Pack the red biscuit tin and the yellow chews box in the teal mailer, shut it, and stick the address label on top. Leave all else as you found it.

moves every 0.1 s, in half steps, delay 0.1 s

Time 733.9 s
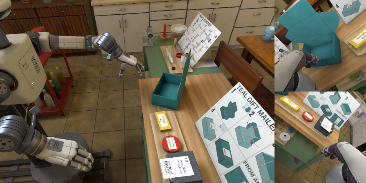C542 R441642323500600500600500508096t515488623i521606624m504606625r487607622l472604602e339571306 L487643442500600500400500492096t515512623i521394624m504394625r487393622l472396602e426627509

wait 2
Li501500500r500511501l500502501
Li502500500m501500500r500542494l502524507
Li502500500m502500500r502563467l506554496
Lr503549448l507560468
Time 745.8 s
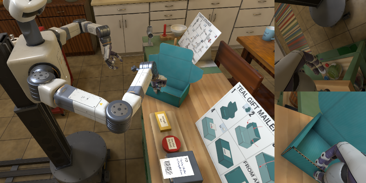C542 R523676446506599484551510585000t516540624i525553625m507553624r490543556l478542551e479627356 L463661501575565489559440554040t515481624i524425625m506426625r490460566l479461560e390625577

R515500479500460500500
R515500481500460500500
R517500483500462500500
R518500484500462500500
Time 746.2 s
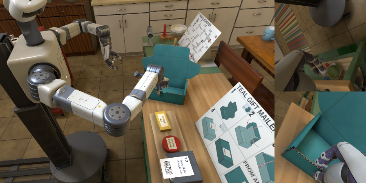C542 R526676442511598487526510596000t516540624i525553625m507553624r490543556l478542551e478627353 L463661501575565489559440554040t515481624i524425625m506426625r490460566l479461560e391625577

R518502484500462500500
R520502485500460500500
R521500486500460500500e507496516
R521500486500462500500
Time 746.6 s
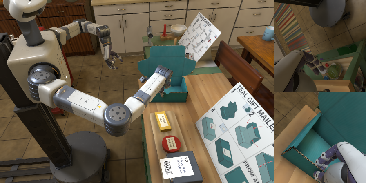C542 R530676439514599490500510600000t516540624i525553625m507553624r490543556l478542551e478628355 L463661501575565489559440554040t515481624i524425625m506426625r490460566l479461560e391625577

R522500489500462500500
R522500492498462499500
R525500492497462500500t504528486i495485493m498491495
R523500493498462499500
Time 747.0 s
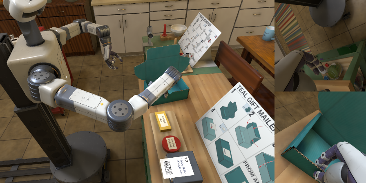C542 R535676437516599495473510596000t516540624i525552625m507553624r490543556l478542551e480628360 L463661501575565489559440554040t515481624i524425625m506426625r490460566l479461560e391625577

R522500495500460500500
R524500496500460500500
R520500498500470500500
R508500499498484499500
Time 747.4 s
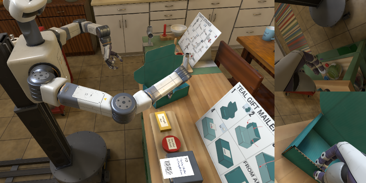C542 R540676436517599499448510585000t516541624i525553626m506553624r490543556l478542551e483628369 L463661501575565489559440554040t515481624i524425625m506426625r490460566l479461560e391625577

hold
hold
R500500500
Rt502521491i496488495m499493497
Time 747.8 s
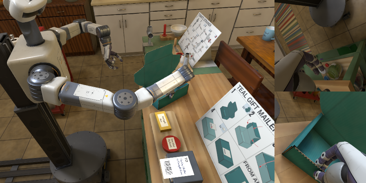C542 R541676435517598500442510581000t516541624i525553626m506553624r490543556l478542551e484627372 L463661501575565489559440554040t515481624i524425625m506426625r490460566l479461560e391625577

Rt501507498i499496499m500498499
R500498500t500499500i500501500m500501500
R500492500t500497500i501503500m500503500
R500486500t500496500i500506500m500505500
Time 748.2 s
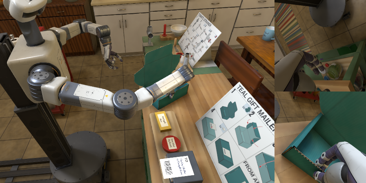C542 R541676436517598500442510581000t516539624i525554626m506554625r490543556l478542551e484627373 L463661501575565489559440554040t515481624i524425625m506426625r490460566l479461560e391625577

R500474500t500483499i501517499m500517500r500500503l501498502
R500462500t500473500i499526499m500522500r500499504l500499503
R500440500t500466500i500532500m500532501r500498507l501498505
R499428494502502501500t500467500i499531500m500535501r500499504l500499503e502462491
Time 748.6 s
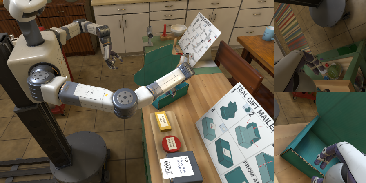C542 R541671436518598500442510581033t516523624i525571625m506570625r490542559l478541553e484625372 L463661501575565489559440554040t515481624i524425625m506426625r490460566l479461560e391625577

R498432465500508503500t500478499i499521500m500526500r500501503l501498503
R496450429500514503500t500487498r500500502l501499503
R493470404502520504500i499504499r500499503
R492484396503522505500
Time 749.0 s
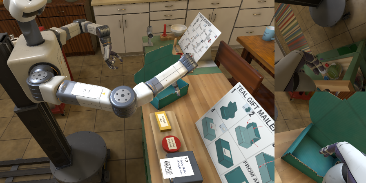C542 R540658429517599499446510584096t515489624i524603625m506605626r490541564l479539557e483619366 L463661501575565489559440554040t515481624i524425625m506426625r490460566l479461560e390625577

R492496393503522505500l500500501
R491502394503520505500e462500417
R491506394503520505500
R492508396502522504500
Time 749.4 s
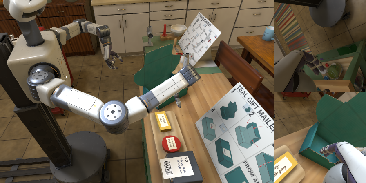C542 R538656408513599500459506591096t516487623i523606624m506606626r490540566l479539559e476620348 L463661501575565489559440554040t515481624i524425625m506426625r490460566l479461560e390625577

R492512396502522504500
R492516396503520503500
R491520397505520504500
R490526399503522505500
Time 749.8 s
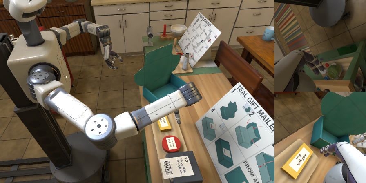C542 R536659386511599500473503596096t516487623i523606624m506606626r490540566l479539559e467621335 L463661501575565489559440554040t515481624i524425625m506426625r490460566l479461560e390625577

R488536400502522504500
R488540413502520504500e462500461
R491528444
R498512477
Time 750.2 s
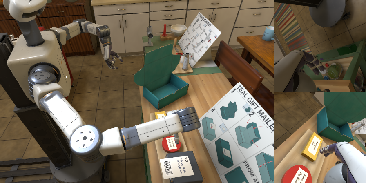C542 R534665366508600501488500599096t516487623i523606624m506606626r490540566l479539559e458622325 L463661501575565489559440554040t515481624i524425625m506426625r490460566l479461560e391625577

hold
hold
hold
hold
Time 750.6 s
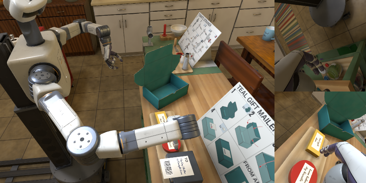C542 R533667363507600501490500599096t516487623i523606624m506606626r490540566l479539559e457622324 L463661501575565489559440554040t515481624i524425625m506426625r490460566l479461560e391625577

hold
hold
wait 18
R499530502
R500558503
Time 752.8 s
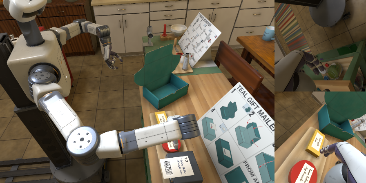C542 R533667363508600501490500599096t516487623i523606624m506606626r490540566l479539559e457622324 L463661501575565489559440554040t515481624i524425625m506426625r490460566l479461560e391625577

R499570502
R500560500
R500548500
R500536500
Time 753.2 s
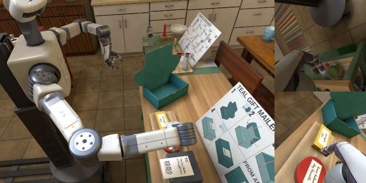C542 R533679364507600501490500599096t516487623i523606624m506606626r490540566l479539559e457626325 L463661501575565489559440554040t515481624i524425625m506426625r490460566l479461560e391625577

R500520500
hold
hold
hold
